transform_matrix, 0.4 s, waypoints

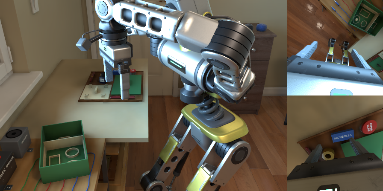R 88 -743 60, 0 0 -100, -83 56 0, 90. L 382 132 368, 0 0 -100, 0 -100 0, 110. Base. Camera 612 793 698, -38 -80 -46, -90 43 -2
right matrix: -0.558 -0.830 -0.001 0.088 -0.830 0.558 -0.004 -0.743 0.003 -0.002 -1.000 0.060; gripper: 0.090
left matrix: 1.000 0.001 0.001 0.382 0.001 -1.000 0.000 0.132 0.001 0.000 -1.000 0.368; gripper: 0.110
base: 0.000 0.000 0.000

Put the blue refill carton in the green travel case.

right matrix: -0.551 -0.835 -0.001 0.069 -0.835 0.551 -0.004 -0.738 0.003 -0.001 -1.000 0.055; gripper: 0.093
